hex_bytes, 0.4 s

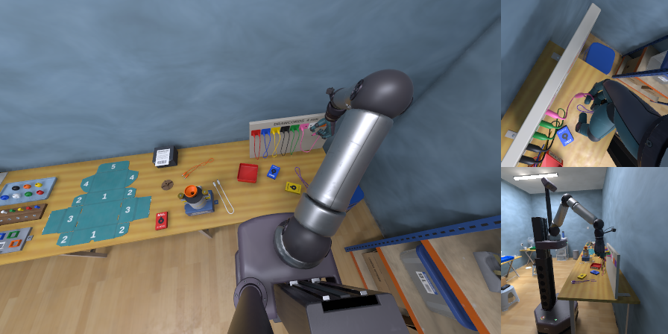R 326 653 592, -58 81 3, 81 58 8, 10, tips 18 30 106, 18 65 108, 6 44 74, -10 41 65, -22 39 59. Base. Camera 901, 0 86 51, 100 0 0

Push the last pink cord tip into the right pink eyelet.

6088097368139AB772E62800800800800800800800800800800800800800800800800800800
